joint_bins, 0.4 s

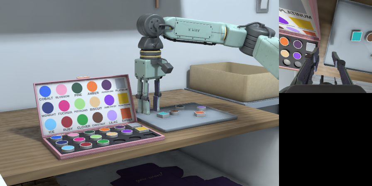R joints 31 103 -78 109 -73 96 -110, 635 195 67, 0 1 -100, 18 -98 -1, 39. Torso joints 551. Base. Camera -332 812 345, 84 -50 -20, -52 -86 -1

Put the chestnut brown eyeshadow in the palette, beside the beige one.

162 121 130 118 121 135 84 84 128 128 128 128
